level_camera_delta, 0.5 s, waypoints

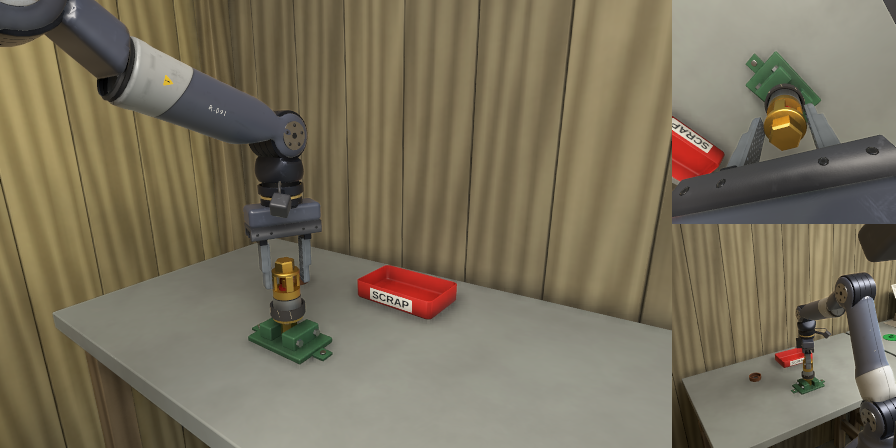R -88 257 624, 0 100 -1, -92 -1 -40, 51. Base. Camera 374, -1 27 96, 100 3 0

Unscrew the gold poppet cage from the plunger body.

R501500500500620499500
